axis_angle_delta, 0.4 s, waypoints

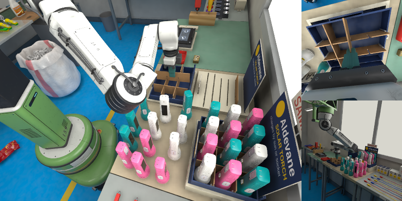R 697 60 67, 5 -2 -100, 36 93 0, 2. Base. Camera 614 -548 630, -5 63 -78, 99 -6 -11

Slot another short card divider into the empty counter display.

position: 0.0 0.0 -0.7; rotation: 0.16 0.99 -0.02 2.0; gripper: 0.2
base: 0.0 0.0 0.0
